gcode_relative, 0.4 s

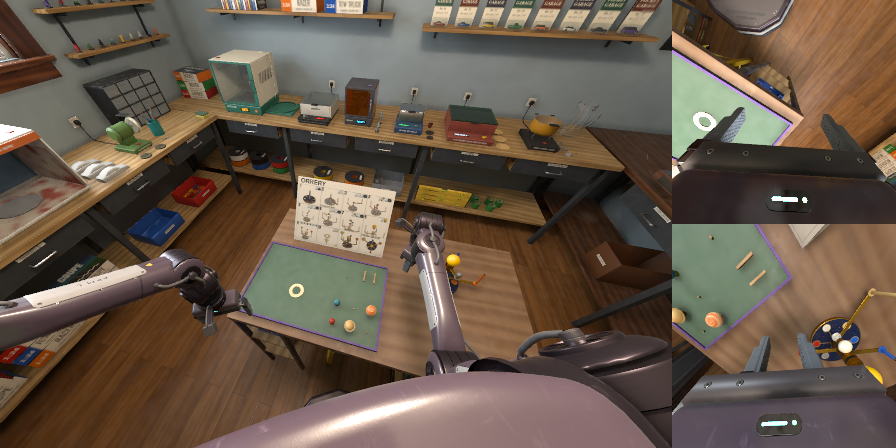R 467 -380 172, 0 0 -100, 46 -89 0, 39. L 458 235 139, 0 0 -100, 0 100 0, 110. Base. Camera 131 -19 854, 64 -17 -75, -26 -97 0

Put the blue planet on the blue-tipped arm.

T1 G91 G1 X-0.3 Y2.3 Z-8.2 A-0.2 B-0.1 C0.7 S39.3
